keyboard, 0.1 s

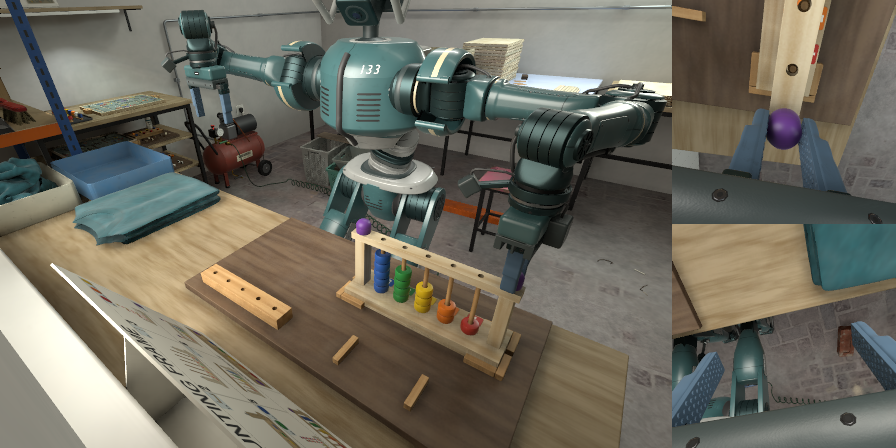R -330 248 968, 0 100 0, -79 0 61, 110. L 251 351 411, 1 100 -1, 66 0 75, 27. Base. Camera 530, -1 52 85, 100 3 0

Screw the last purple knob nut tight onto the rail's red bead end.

L> e12 x3
